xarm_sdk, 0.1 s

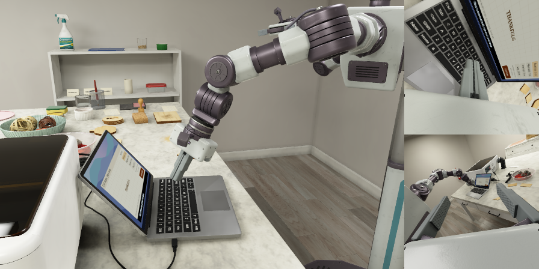R 445 -83 430, 2 100 -7, 99 -3 -17, 104. L 392 696 81, 32 30 -90, 95 -14 29, 1. Camera -67 1307 459, 50 -81 -32, -85 -52 1
right.set_servo_cartesian([444.7, -82.6, 430.3, -113.2, -79.5, 21.7])
right.set_gripper_position(850)
left.set_servo_cartesian([391.7, 695.5, 80.6, 161.9, -19.1, 87.7])
left.set_gripper_position(6)

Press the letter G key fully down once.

right.set_servo_cartesian([444.0, -83.7, 430.3, -113.0, -79.6, 21.5])
left.set_servo_cartesian([365.8, 696.5, 127.7, 160.9, -19.5, 92.6])
left.set_gripper_position(333)
